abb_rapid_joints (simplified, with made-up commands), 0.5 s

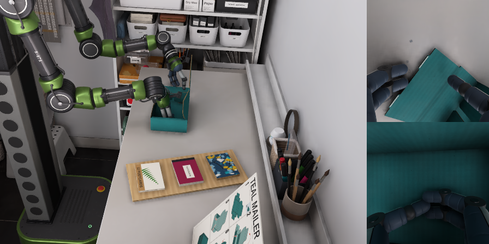R joints -13 6 92 43 -75 90, 557 -33 2, 31 11 -94, 6 -99 -10, 0, tips 0 -6 127, 12 2 130, -12 2 125. L joints 11 7 92 51 -73 105, 588 207 19, 25 -17 -95, 51 -82 28, 60, tips 0 39 137, 12 -38 139, -12 -37 138. Torso joints 747. Base. Camera 608 -1318 923, 0 81 -59, 100 3 5
T_ROB_R: MoveAbsJ [-12.7,6.2,91.6,43.3,-74.9,90.3], v10, fine, tool0;
T_ROB_R: g_MoveTo 0.0;
T_ROB_R: Set_thumb [0.0,-5.6,126.5];
T_ROB_R: Set_index [11.5,1.7,129.7];
T_ROB_R: Set_middle [-11.5,1.6,125.3];
T_ROB_L: MoveAbsJ [11.3,6.8,91.9,51.3,-73.2,104.9], v10, fine, tool0;
T_ROB_L: g_MoveTo 59.6;
T_ROB_L: Set_thumb [0.0,38.9,137.5];
T_ROB_L: Set_index [11.5,-38.2,138.9];
T_ROB_L: Set_middle [-11.5,-37.3,138.2];
Set_torso [746.8];
Set_base [0.0,0.0,0.0];

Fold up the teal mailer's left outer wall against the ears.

T_ROB_R: MoveAbsJ [-12.6,5.9,89.9,44.5,-73.4,88.7], v20, fine, tool0;
T_ROB_R: g_MoveTo 0.1;
T_ROB_R: Set_thumb [0.0,7.4,117.5];
T_ROB_R: Set_index [11.5,-8.3,123.3];
T_ROB_R: Set_middle [-11.5,-6.4,123.3];
T_ROB_L: MoveAbsJ [9.6,6.6,92.2,50.8,-72.0,106.1], v30, fine, tool0;
T_ROB_L: g_MoveTo 60.3;
T_ROB_L: Set_thumb [0.0,38.8,137.6];
T_ROB_L: Set_index [11.5,-38.3,138.9];
T_ROB_L: Set_middle [-11.5,-38.2,139.0];
Set_torso [745.6];
Set_base [0.0,-0.1,0.0];
